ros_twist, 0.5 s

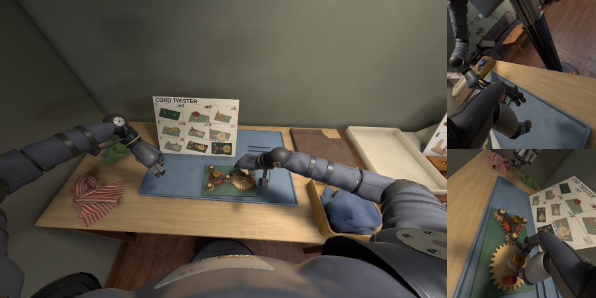R 433 -140 74, 0 0 -100, 57 82 0, 20, tips 13 30 124, 24 64 125, 6 65 124, -10 42 56, -22 42 51. L 460 240 145, -1 0 -100, 64 77 0, 38, tips 15 -21 124, 24 -73 126, 6 -74 125, -10 -41 66, -21 -39 60. Camera 125 -10 691, 60 -7 -79, -12 -99 0

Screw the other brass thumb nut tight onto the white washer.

right_twist: {linear: {x: -0.001, y: -0.003, z: 0.000}, angular: {x: -0.01, y: -0.01, z: -1.79}}
right_gripper: {position: 0.005}
right_thumb: {thumb_x: 0.003, thumb_y: 0.002, thumb_z: -0.001}
right_index: {index_x: 0.000, index_y: 0.000, index_z: 0.000}
right_middle: {middle_x: 0.000, middle_y: 0.000, middle_z: 0.000}
right_ring: {ring_x: 0.000, ring_y: 0.002, ring_z: -0.001}
right_little: {little_x: 0.000, little_y: 0.000, little_z: 0.000}
left_twist: {linear: {x: 0.000, y: 0.000, z: 0.000}, angular: {x: 0.00, y: 0.00, z: 0.00}}
left_gripper: {position: 0.038}
left_thumb: {thumb_x: 0.000, thumb_y: 0.000, thumb_z: 0.000}
left_index: {index_x: 0.000, index_y: 0.000, index_z: 0.000}
left_middle: {middle_x: 0.000, middle_y: 0.000, middle_z: 0.000}
left_ring: {ring_x: 0.000, ring_y: 0.000, ring_z: 0.000}
left_little: {little_x: 0.000, little_y: 0.000, little_z: 0.000}
